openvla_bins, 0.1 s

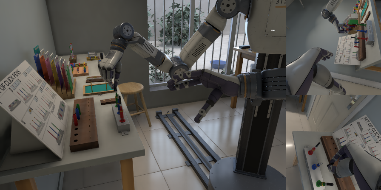R -119 -41 863, 3 92 39, -54 35 -76, 0, tips 15 38 124, 16 57 125, 7 44 68, -10 41 61, -21 40 55. L 114 19 572, -81 58 4, 49 72 -49, 96, tips 15 12 123, 21 -106 124, 4 -106 125, -13 -107 122, -28 -104 102. Base. Camera 453, -4 -92 -39

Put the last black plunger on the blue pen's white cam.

130 129 126 128 128 128 0 128 128 128 128 128 128 128 128 128 128 128 128 128 128 128 128 128 128 128 128 128 255 128 128 128 128 128 128 128 128 128 128 128 128 128 128 128 128 128 128
